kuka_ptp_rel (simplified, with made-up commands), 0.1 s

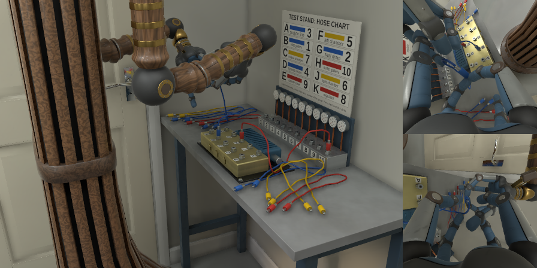R joints 14 -5 -33 109 53 -96 -31, 411 136 1112, -21 80 -56, 58 56 59, 52, tips 0 -36 179, 36 0 179, 0 36 179, -37 0 179. L joints 2 -21 18 120 52 -99 4, 398 190 1050, 17 -69 -71, -97 -25 0, 0, tips 0 9 160, 124 0 174, 0 -9 160, -116 0 177. Torso joints 678. Camera -202 -1204 1485, 35 86 -38, 92 -39 -3

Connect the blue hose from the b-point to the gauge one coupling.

R: PTP_REL {A1 -0.02, A2 -0.06, A3 -0.02, A4 -0.03, A5 -0.05, A6 0.07, A7 -0.05}
R: GRIP(52.5)
L: PTP_REL {A1 0.03, A2 -0.04, A3 0.06, A4 0.06, A5 0.04, A6 -0.07, A7 -0.03}
